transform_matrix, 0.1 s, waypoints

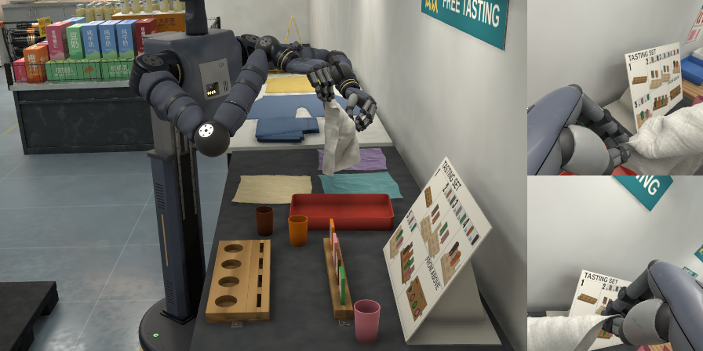R 562 -18 393, 48 7 -87, 87 0 49, 0, tips 14 40 125, 22 48 125, 4 49 127, -12 47 121, -28 49 109. L 564 118 285, 19 -75 -64, -98 -16 -10, 0, tips 17 -35 124, 21 -48 125, 4 -48 125, -13 -47 122, -28 -49 109. Base. Camera 1505 -1403 785, -61 71 -35, 77 64 -4
right matrix: -0.037 0.874 0.485 0.562 0.997 0.002 0.072 -0.018 0.061 0.486 -0.872 0.393; gripper: 0.000; thumb: 0.014 0.040 0.125; index: 0.022 0.048 0.125; middle: 0.004 0.049 0.127; ring: -0.012 0.047 0.121; little: -0.028 0.049 0.109
left matrix: 0.026 -0.982 0.188 0.564 -0.646 -0.160 -0.746 0.118 0.763 -0.102 -0.638 0.285; gripper: 0.000; thumb: 0.017 -0.035 0.124; index: 0.021 -0.048 0.125; middle: 0.004 -0.048 0.125; ring: -0.013 -0.047 0.122; little: -0.028 -0.049 0.109
base: 0.000 0.000 0.000

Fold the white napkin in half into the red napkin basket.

right matrix: -0.145 0.889 0.434 0.559 0.989 0.124 0.078 -0.005 0.016 0.440 -0.898 0.408; thumb: 0.017 0.061 0.117; index: 0.020 0.039 0.121; middle: 0.005 0.042 0.123
left matrix: 0.009 -0.984 0.176 0.561 -0.588 -0.147 -0.796 0.117 0.809 -0.096 -0.580 0.279; thumb: 0.017 -0.049 0.119; index: 0.019 -0.038 0.120; middle: 0.004 -0.043 0.123
